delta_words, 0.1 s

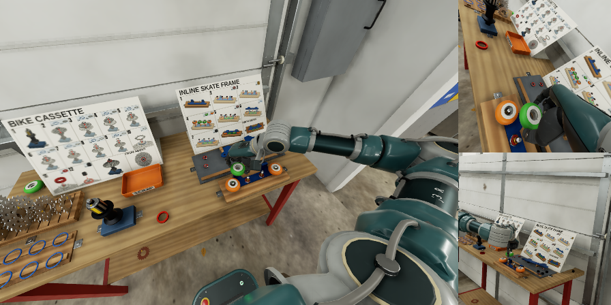R 32 475 348, 0 100 0, -87 0 49, 35, tips 15 12 124, 15 80 126, 6 45 63, -10 42 56, -22 42 51. Base. Head -23 48. Camera 567, 0 74 67, 100 0 0

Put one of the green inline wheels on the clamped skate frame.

R right 60 down 1 away 6 tipaway 0 close 15t501515498i500485498m500500500r500500500l501499501 B500500500 E501500
